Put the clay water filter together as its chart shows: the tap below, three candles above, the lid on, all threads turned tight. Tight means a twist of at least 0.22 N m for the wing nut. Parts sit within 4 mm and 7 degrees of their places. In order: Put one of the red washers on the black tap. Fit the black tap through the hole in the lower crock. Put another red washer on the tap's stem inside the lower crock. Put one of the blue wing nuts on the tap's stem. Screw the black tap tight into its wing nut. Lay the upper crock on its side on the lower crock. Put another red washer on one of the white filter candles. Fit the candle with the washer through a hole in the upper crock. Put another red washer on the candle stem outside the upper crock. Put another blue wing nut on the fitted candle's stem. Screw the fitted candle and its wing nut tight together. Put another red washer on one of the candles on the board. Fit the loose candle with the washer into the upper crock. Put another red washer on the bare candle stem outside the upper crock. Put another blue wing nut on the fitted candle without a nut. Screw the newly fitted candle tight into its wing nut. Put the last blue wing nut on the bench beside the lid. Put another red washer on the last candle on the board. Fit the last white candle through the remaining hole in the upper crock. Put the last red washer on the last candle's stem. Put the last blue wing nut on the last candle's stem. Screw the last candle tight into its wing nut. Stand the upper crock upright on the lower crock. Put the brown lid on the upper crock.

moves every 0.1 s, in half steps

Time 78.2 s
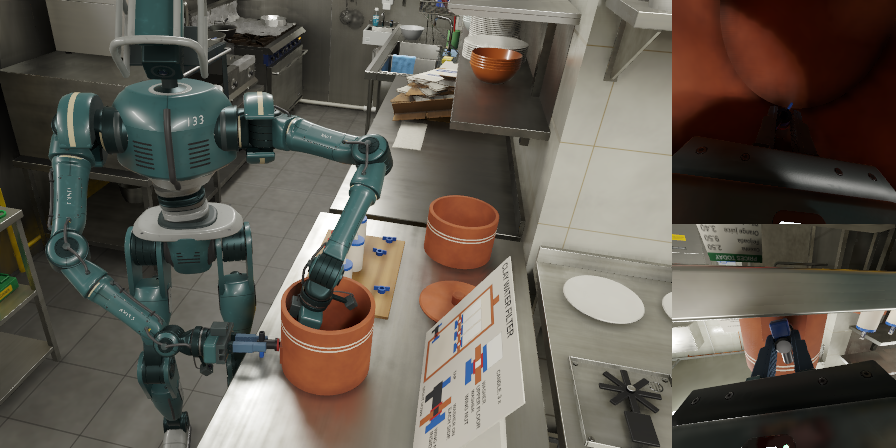C531 R467719483600499498502518598020e355678508 L482718483471596501497500400019e524627542

R502500501540500498500 L504500500
L507500500
R502500501502498501500 L507500500
R500500500
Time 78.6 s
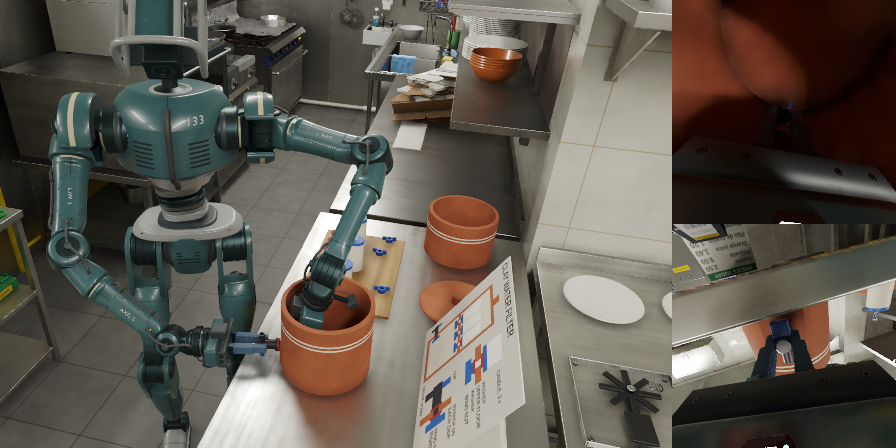C531 R468719483600499498502500600020e355677508 L482718483470595501497500400019e525627542

R500500500500500500500
hold
hold
hold
